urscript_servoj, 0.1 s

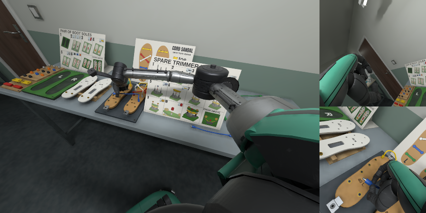R joints 88 31 -89 82 48 -66 85, 653 -100 65, 8 19 -98, 93 -36 0, 0, tips 18 37 105, 19 53 107, 7 45 63, -10 42 56, -22 42 51. L joints 99 46 -26 115 44 -96 36, 476 231 586, 76 0 -66, -66 0 -76, 15, tips 17 -25 107, 17 -68 108, 7 -43 75, -10 -40 66, -21 -39 60. Torso joints 251. Base. Head -30 38. Camera 125 -44 457, 60 -40 -70, -50 -86 6
servoj([1.5352, 0.5492, -1.5455, 1.4330, 0.8419, -1.1587, 1.4796]) # right
rq_move(255) # right
set_thumb([0.018, 0.037, 0.105]) # right
set_index([0.019, 0.053, 0.107]) # right
set_middle([0.007, 0.045, 0.063]) # right
set_ring([-0.010, 0.042, 0.056]) # right
set_little([-0.022, 0.042, 0.051]) # right
servoj([1.7354, 0.7989, -0.4524, 2.0113, 0.7662, -1.6805, 0.6228]) # left
rq_move(215) # left
set_thumb([0.017, -0.025, 0.107]) # left
set_index([0.017, -0.068, 0.108]) # left
set_middle([0.007, -0.043, 0.075]) # left
set_ring([-0.010, -0.040, 0.066]) # left
set_little([-0.021, -0.039, 0.060]) # left
set_torso([0.251])
set_base([0.000, 0.000, 0.0000])
set_head([-0.5309, 0.6690])

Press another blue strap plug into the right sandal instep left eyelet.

servoj([1.5831, 0.5175, -1.5746, 1.4159, 0.8508, -1.2439, 1.3679]) # right
set_thumb([0.018, 0.045, 0.101]) # right
set_index([0.021, 0.045, 0.103]) # right
set_middle([0.007, 0.044, 0.063]) # right
set_ring([-0.010, 0.043, 0.056]) # right
set_little([-0.021, 0.042, 0.051]) # right
rq_move(214) # left
set_base([0.000, 0.000, 0.0002])
